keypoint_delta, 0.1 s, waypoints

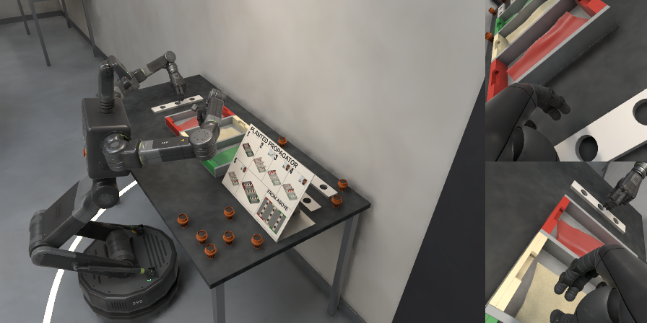R -176 1015 1678, 0 100 0, -54 0 84, 16, tips 15 31 124, 24 62 125, 6 62 125, -10 40 66, -21 39 60. L -379 1100 2166, 0 100 -1, -55 1 84, 76, tips 15 -2 124, 23 -92 125, 6 -93 125, -10 -40 67, -21 -39 60. Base. Camera 1157, 0 59 81, 100 -1 0

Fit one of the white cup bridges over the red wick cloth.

R500500499503501497499501505t500500500i500500500m500501500r500500500l500500500 L500508500498500503503500495t500501500i500500500m500500500r500500500l500500500 B500501500
